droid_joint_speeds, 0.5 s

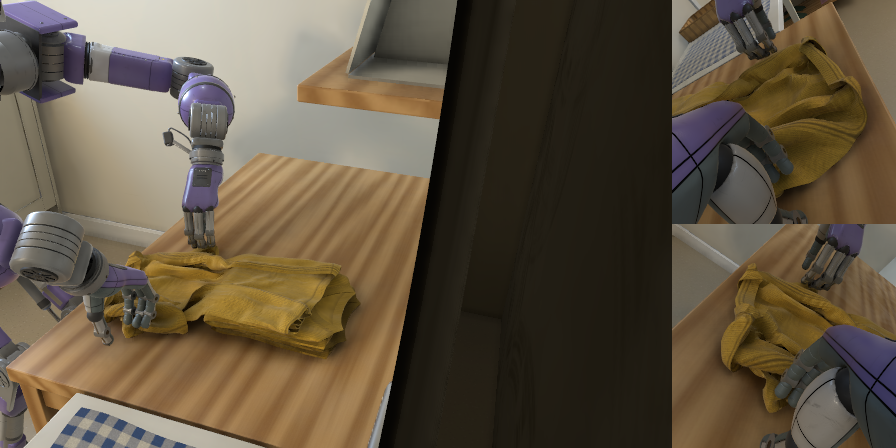R joints 100 39 -59 61 100 -86 -75, 595 -217 35, 0 -5 -100, -2 100 -5, 35, tips 15 22 124, 21 72 125, 4 72 125, -12 72 122. L joints 107 41 -80 96 86 -57 -14, 545 66 35, -2 4 -100, -40 91 5, 35, tips 15 -22 124, 21 -72 125, 4 -72 125, -13 -72 122. Torso joints 324. Base. Camera 1136 -702 592, -32 81 -49, 92 38 3

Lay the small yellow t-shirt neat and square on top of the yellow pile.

[-0.04, -0.03, -0.03, 0.02, -0.07, 0.05, 0.02, 0.63, 0.000, 0.000, 0.000, 0.000, 0.000, 0.000, 0.000, 0.000, 0.000, 0.000, 0.000, 0.000, -0.02, -0.07, -0.04, -0.06, -0.05, -0.02, 0.02, 0.63, 0.000, 0.000, 0.000, 0.000, 0.000, 0.000, 0.000, 0.000, 0.000, 0.000, 0.000, 0.000, 0.000, 0.000, 0.000, 0.000]
